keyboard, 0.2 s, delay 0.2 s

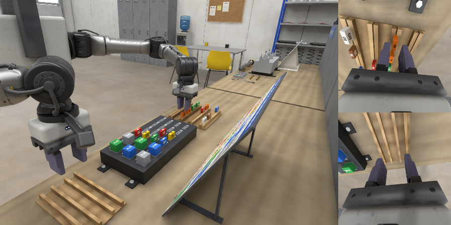R -201 274 356, 0 100 0, -55 0 -84, 40. L 75 339 831, 0 100 0, -84 0 54, 22. Base. Camera 409, 1 41 91, 100 -3 0

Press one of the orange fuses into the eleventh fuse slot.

L> f9
